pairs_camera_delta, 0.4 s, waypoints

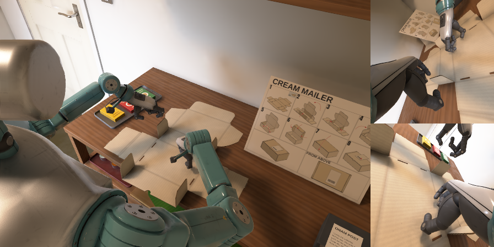R -3 135 1083, 3 73 68, -33 -63 70, 30, tips 16 16 107, 16 78 108, 6 44 74. L -137 -19 1139, 14 63 77, -99 10 10, 30, tips 16 -16 107, 16 -78 107, 6 -44 74. Base. Camera 847, -3 -74 -68

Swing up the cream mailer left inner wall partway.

R: position x=-11 y=+11 z=-14 rotation rx=-0.2 ry=-0.3 rz=+0.1 grip=+1 thumb thumb_x=+0 thumb_y=+1 thumb_z=-1 index index_x=+0 index_y=+0 index_z=+0 middle middle_x=+0 middle_y=+0 middle_z=+0 | L: position x=-98 y=+20 z=+10 rotation rx=-0.4 ry=+3.8 rz=+4.0 grip=-1 thumb thumb_x=+0 thumb_y=+0 thumb_z=-1 index index_x=+0 index_y=+0 index_z=+1 middle middle_x=+0 middle_y=+0 middle_z=+0 | base forward=+0 left=+0 turn_left=+0.0
